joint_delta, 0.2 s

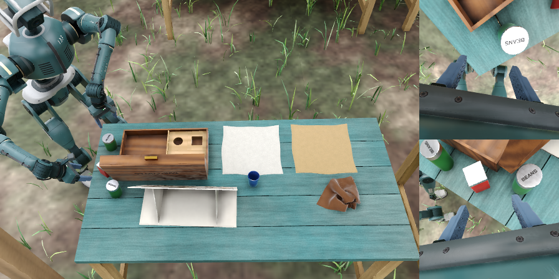R joints 86 47 -88 56 123 -78 -79, 593 -299 147, 9 58 -81, 99 -14 2, 74. L joints 116 -1 -125 82 125 -63 58, 458 -38 141, 0 0 -100, -14 -99 0, 74. Torso joints 371. Base. Camera 1594 -576 1558, -39 43 -82, 78 63 -4

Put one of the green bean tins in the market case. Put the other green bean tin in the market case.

L500499500499500500500500 B502470527
